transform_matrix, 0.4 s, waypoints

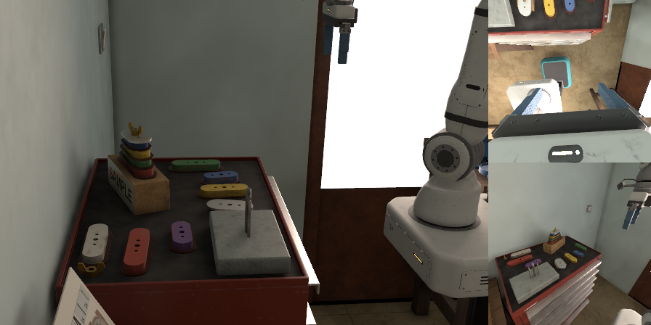R 284 -229 1295, 0 0 -100, 0 -100 0, 110. Base. Camera 780 1260 1568, -17 -92 -34, -98 17 3
matrix: 1.000 0.000 0.003 0.284 0.000 -1.000 0.000 -0.229 0.003 0.000 -1.000 1.295; gripper: 0.110
base: 0.000 0.000 0.000

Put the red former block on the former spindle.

matrix: 1.000 0.000 0.000 0.286 0.000 -1.000 0.000 -0.229 0.000 0.000 -1.000 1.294
base: 0.071 0.000 0.006
